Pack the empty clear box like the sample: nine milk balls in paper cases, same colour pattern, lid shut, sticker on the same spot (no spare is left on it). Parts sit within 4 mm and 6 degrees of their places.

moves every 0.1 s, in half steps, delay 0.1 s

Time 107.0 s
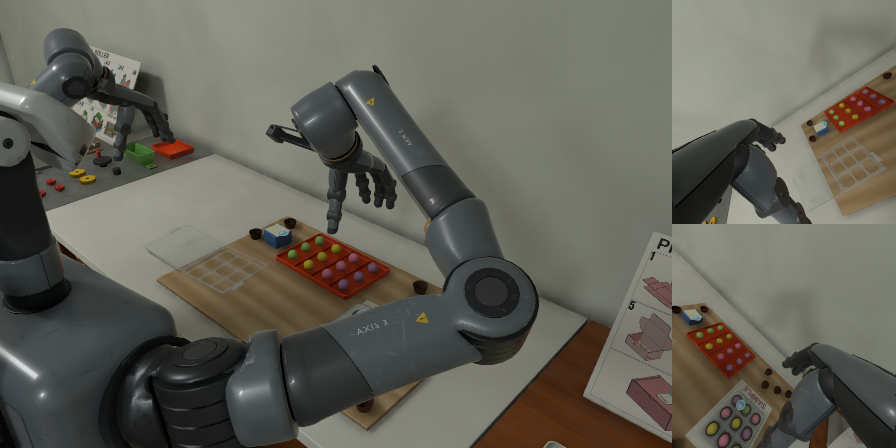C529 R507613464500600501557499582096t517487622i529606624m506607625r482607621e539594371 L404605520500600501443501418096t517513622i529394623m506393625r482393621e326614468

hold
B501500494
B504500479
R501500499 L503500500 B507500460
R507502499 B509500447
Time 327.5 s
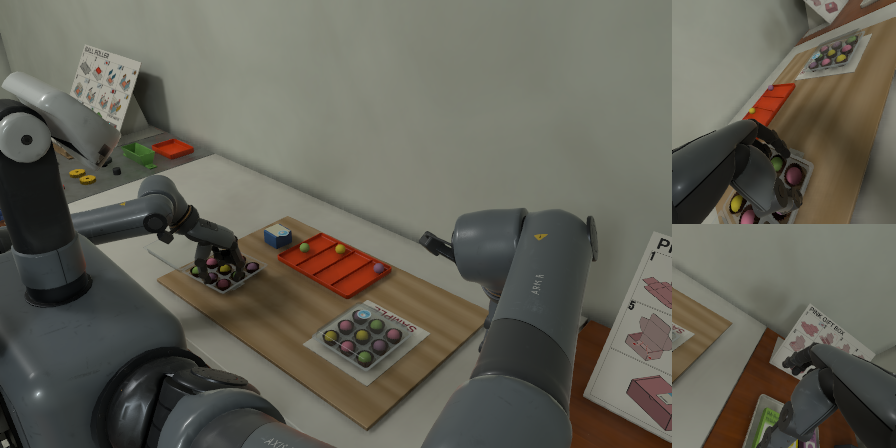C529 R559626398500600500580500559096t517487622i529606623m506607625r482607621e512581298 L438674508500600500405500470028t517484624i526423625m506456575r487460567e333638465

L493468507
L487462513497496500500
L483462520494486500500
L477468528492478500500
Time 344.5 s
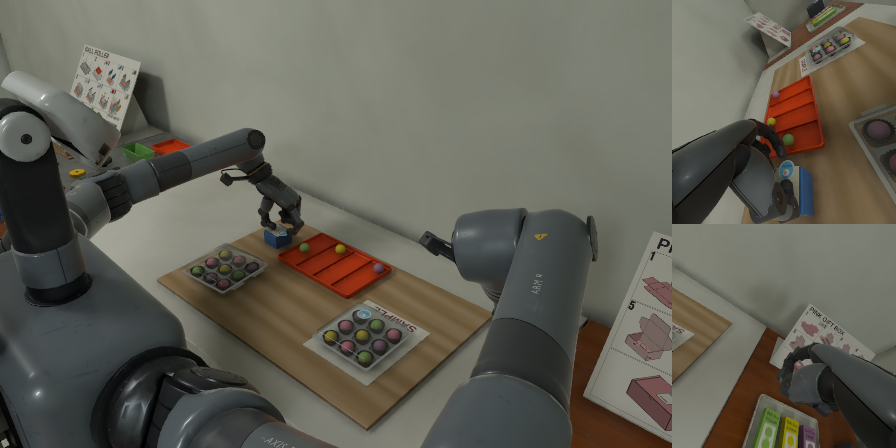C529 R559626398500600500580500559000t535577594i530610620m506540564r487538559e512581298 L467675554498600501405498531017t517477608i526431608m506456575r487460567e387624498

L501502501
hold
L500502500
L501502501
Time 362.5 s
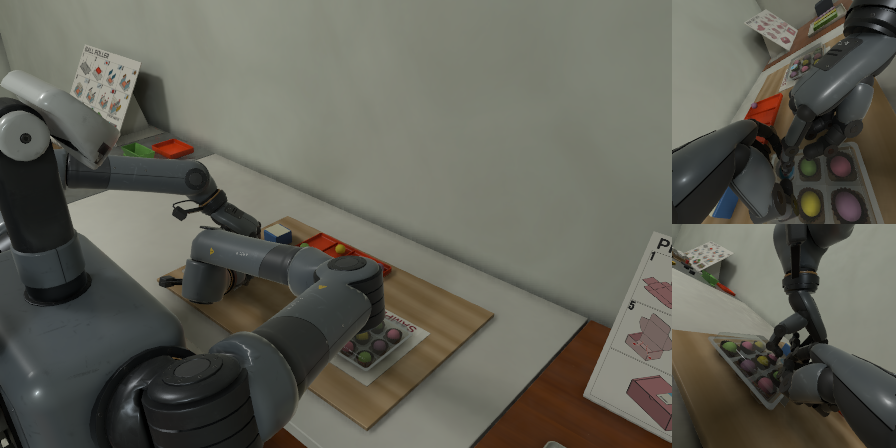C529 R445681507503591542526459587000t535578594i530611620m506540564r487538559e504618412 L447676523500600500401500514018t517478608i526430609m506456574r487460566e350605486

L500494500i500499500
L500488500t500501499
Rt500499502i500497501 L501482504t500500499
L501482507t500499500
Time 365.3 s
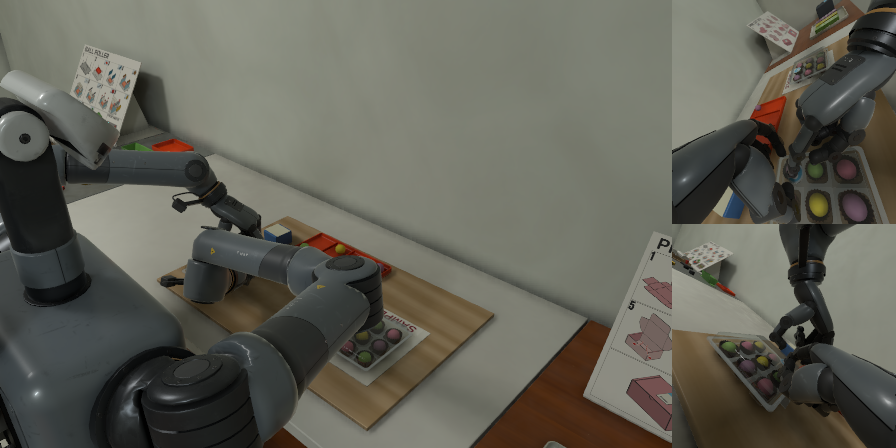C529 R445681508503591542526459587000t535579592i530612620m506540564r487538559e504618412 L448672524500600500401500514021t517480608i526428609m506456575r487460566e350604486

Rt500497504i500497501
Ri500496502
Rt500496505
Rt500496505i500495502
Rt500496505i500496501
R501512501497500500500t500496505
Rt500495505i500495501
R503510500 L500500503
R503502500t500495505i500495502 L500492503
R501492499t500495505i499495502 L500480503500498500500
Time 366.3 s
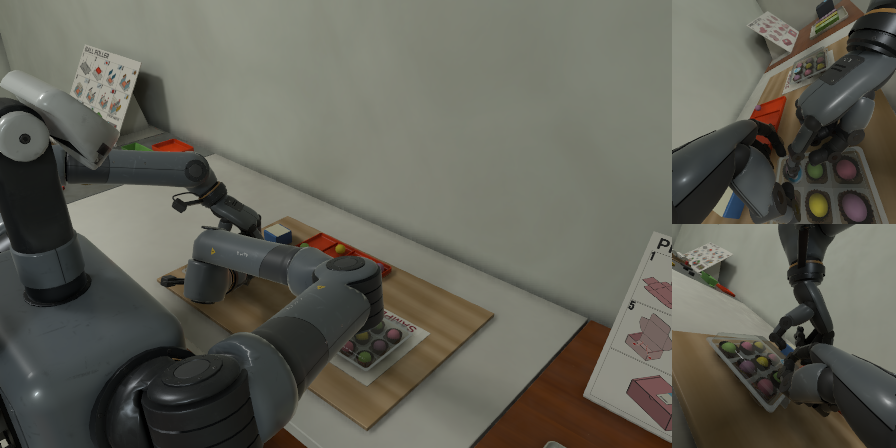C529 R445681508502591542526459587000t535578594i530610620m506540564r487538559e504618412 L448672524500600500401500514021t517480608i526428609m506456575r487460566e350604486

R500482497 L497460503500492500500
R499474493 L489442506500484500500
R497466480t500502498i500502500 L469434514500474500500
R496462465t500503497i500504499 L449436525500468500500
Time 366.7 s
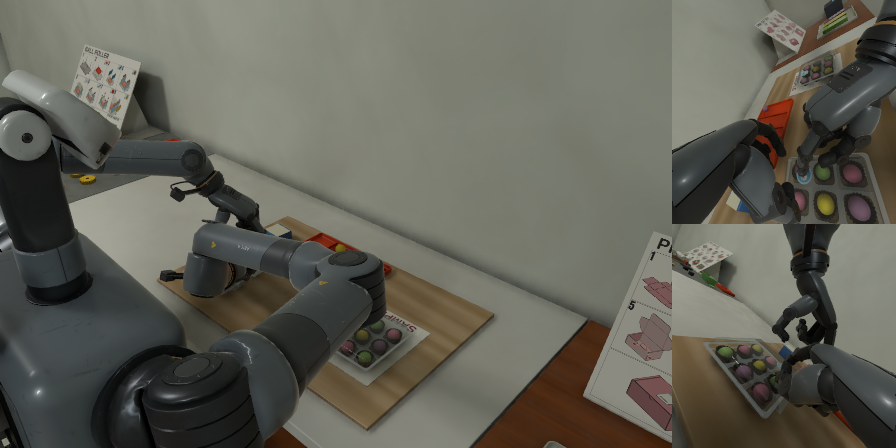C529 R445677507503591541526459588000t535574598i529606622m506540564r487538559e506615411 L446662525500600500400500505021t517480608i526428609m506456575r487460566e348593481

R495454446t500503496e527478485 L436446532500466500500
R490448433e533472482 L429456536500466500500
R492444429t500501499e530468482 L425460538500466500500
R492444432e526470483 L428460538500466500500
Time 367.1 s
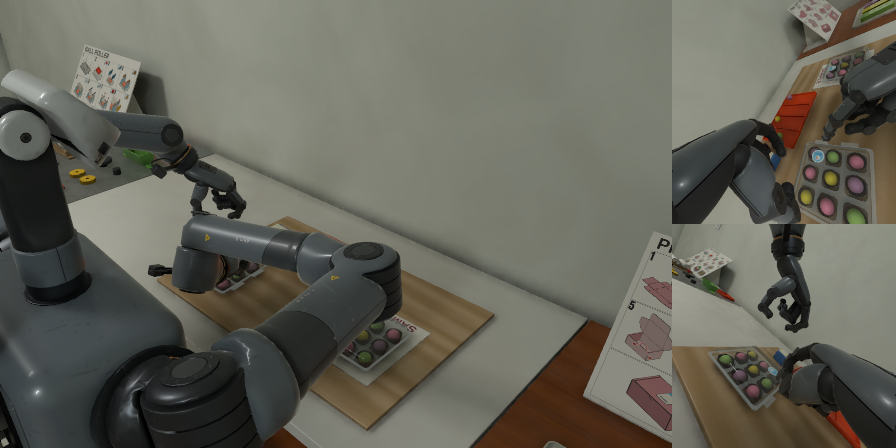C529 R444666494502591542526459588000t535577594i529610621m506540564r487538559e512609408 L431651533500600500402500479021t517480608i526428609m506456575r487460566e347574470

R492450441 L438466534499470501500
R493462453 L450474524499474501500e496478473
R495476469 L466484517500482500500e493494482
R499482482 L479490513500490500500e493498490
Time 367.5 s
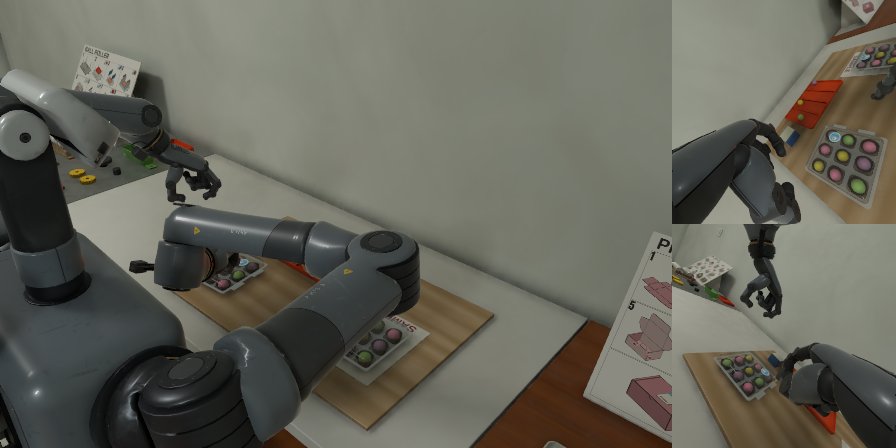C529 R442656483503591542526459588000t535577595i529610621m506540564r487538559e515604405 L419644539501600500409500458021t517480608i526428609m506456575r487460566e346568463

R499492490 L489496506e497500497
Le499500499
L500500500
hold
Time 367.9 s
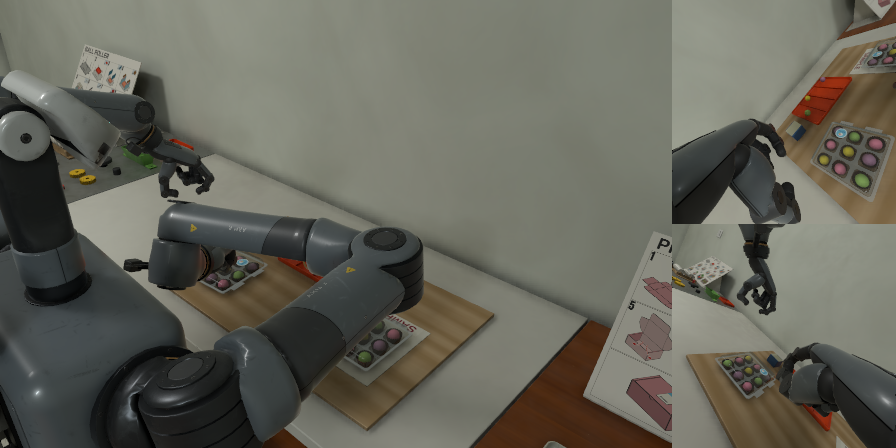C529 R442655481503591541526460588000t535577595i529610621m506540564r487538559e516603404 L417643540501600500410500456021t517480608i526428609m506456575r487460566e346568463

hold
hold
hold
hold
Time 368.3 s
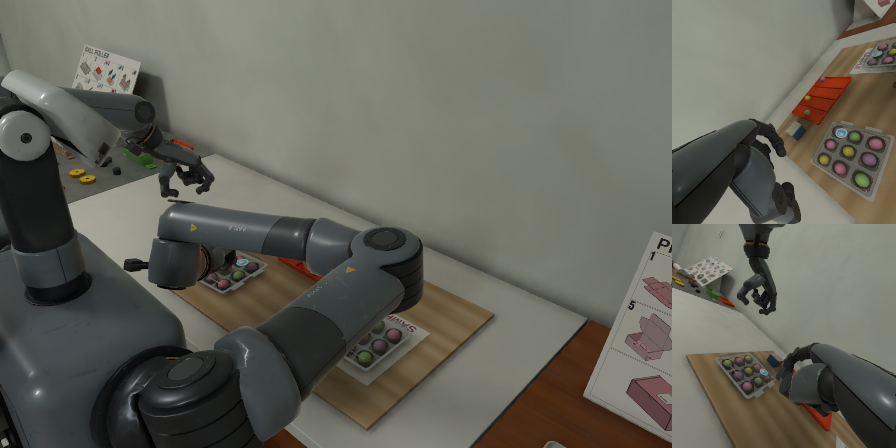C529 R442655481503591541526460588000t535577595i529610621m506540564r487538559e516603405 L417643540500600500410500456021t517480608i526428609m506456575r487460566e346568463

hold
hold
hold
hold
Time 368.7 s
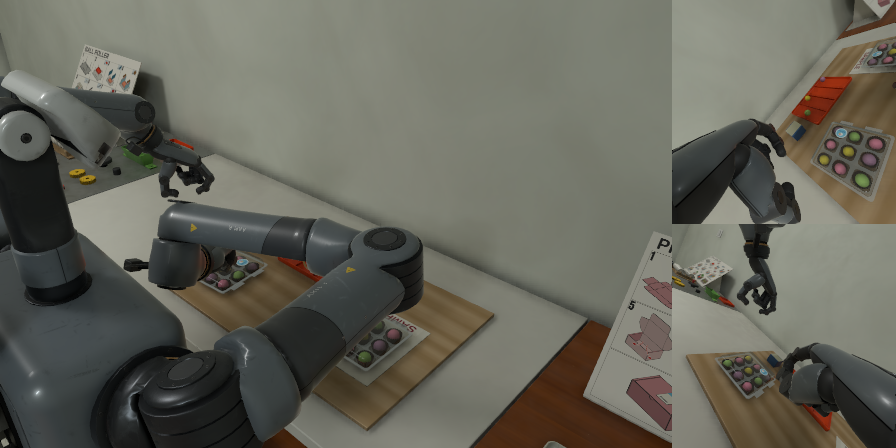C529 R442655481503591541526460588000t535577595i529610621m506540564r487538559e516603405 L417643540500600500410500456021t517480608i526428609m506456575r487460566e346568463

done
